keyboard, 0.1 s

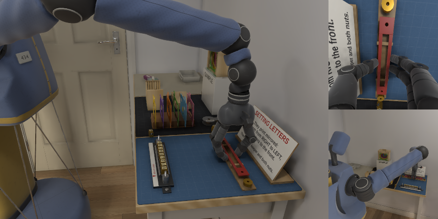R 218 452 672, 0 100 1, -99 0 -12, 27, tips 0 -24 176, 15 26 178, -15 26 178. Base. Camera 481, 0 41 91, 100 0 0

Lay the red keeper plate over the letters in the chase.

> a1 r8 x15
